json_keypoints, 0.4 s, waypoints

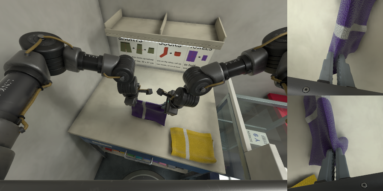R 489 -111 279, 38 25 -89, 91 -24 32, 5. L 529 46 279, 32 -8 -94, -91 25 -33, 9. Base. Head 0 52. Camera 126 0 833, 62 0 -78, 0 -100 0
{"right": {"points": [442.7, -141.4, 386.0, 477.2, -108.1, 275.3, 499.8, -114.0, 283.3]}, "left": {"points": [491.0, 56.1, 392.8, 516.2, 49.8, 274.8, 542.3, 42.7, 284.2]}, "base": [0.0, 0.0, 0.000], "head": [-0.001, 0.900]}

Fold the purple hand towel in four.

{"right": {"points": [448.0, -139.8, 401.4, 503.6, -112.1, 298.3, 520.5, -116.6, 308.1]}, "left": {"points": [495.8, 58.6, 408.2, 542.5, 46.6, 297.6, 563.6, 40.8, 310.0]}, "base": [-0.1, 0.0, 0.000]}
